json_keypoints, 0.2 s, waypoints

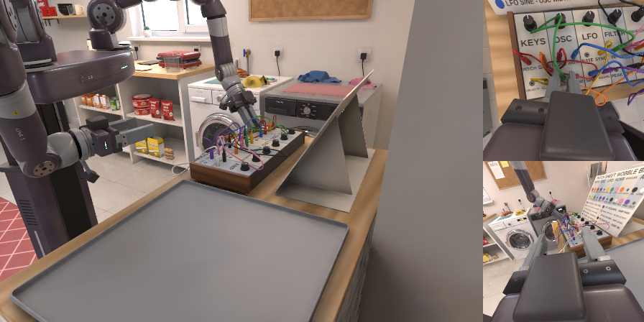R 294 -158 1053, 57 82 1, 82 -57 -1, 70. L 517 228 935, 50 -41 -76, -65 -76 -1, 17. Base. Camera 655 -826 1286, -16 89 -42, 99 16 -3
{"right": {"points": [225.9, -256.6, 1051.8, 257.2, -132.4, 1053.1, 330.9, -183.3, 1052.0]}, "left": {"points": [457.2, 278.1, 1026.6, 505.1, 214.2, 935.2, 529.1, 242.5, 935.5]}, "base": [0.0, 0.0, 0.000]}

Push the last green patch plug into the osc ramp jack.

{"right": {"points": [225.3, -256.2, 1051.8, 257.3, -132.2, 1053.0, 330.8, -183.6, 1052.5]}, "left": {"points": [460.5, 274.0, 1028.2, 510.1, 210.9, 937.2, 533.3, 239.2, 937.5]}, "base": [-0.1, 0.1, 0.000]}
